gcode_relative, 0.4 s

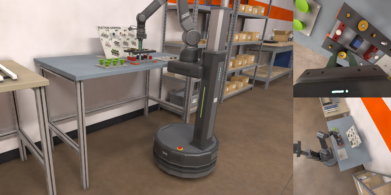R 352 246 966, 0 0 -100, 60 -80 1, 33. Base. Camera -880 1415 1153, 66 -68 -33, -70 -71 5

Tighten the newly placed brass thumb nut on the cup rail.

G91 G1 X0.0 Y0.0 Z0.0 A0.2 B-0.1 C-3.5 S0.0
